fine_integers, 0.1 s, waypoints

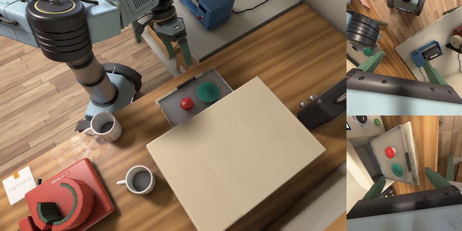R 533 -130 180, 42 -40 -82, -58 58 -58, 106. L 480 77 407, 0 0 -100, 0 100 0, 110. Camera 603 -556 761, -8 36 -93, 98 20 -1
53324,-12982,18032,-10676,25701,-8107,10622,48028,7653,40722,3,-31415,4,11000

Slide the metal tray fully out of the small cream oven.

53297,-12958,18913,-10865,25902,-7754,11000,48052,7647,40702,0,-31415,0,11000
